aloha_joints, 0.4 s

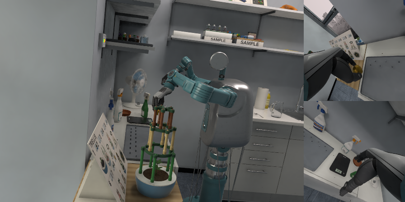R joints 86 66 -36 132 81 -107 55, 410 -290 347, 0 0 -100, 100 0 0, 96, tips 15 -12 123, 21 106 124, 4 106 125. L joints 114 57 -91 123 69 -111 110, 466 310 269, 0 -1 -100, -61 -79 1, 14, tips 15 -27 124, 15 -66 125, 6 -45 63. Torso joints 283. Base. Camera 420 1710 607, 6 -98 -20, -99 -8 12
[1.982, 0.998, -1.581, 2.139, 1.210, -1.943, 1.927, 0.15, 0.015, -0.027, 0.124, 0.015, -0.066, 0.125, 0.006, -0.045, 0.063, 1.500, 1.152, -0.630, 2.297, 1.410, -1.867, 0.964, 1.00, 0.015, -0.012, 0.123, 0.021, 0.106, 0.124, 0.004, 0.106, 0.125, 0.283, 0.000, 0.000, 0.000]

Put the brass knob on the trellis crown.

[2.318, 1.079, -1.875, 2.002, 1.329, -1.966, 1.966, 0.00, 0.016, -0.037, 0.121, 0.016, -0.056, 0.122, 0.006, -0.045, 0.063, 1.500, 1.151, -0.628, 2.296, 1.410, -1.869, 0.963, 1.00, 0.015, -0.012, 0.123, 0.021, 0.106, 0.124, 0.004, 0.106, 0.125, 0.283, 0.000, 0.000, 0.000]
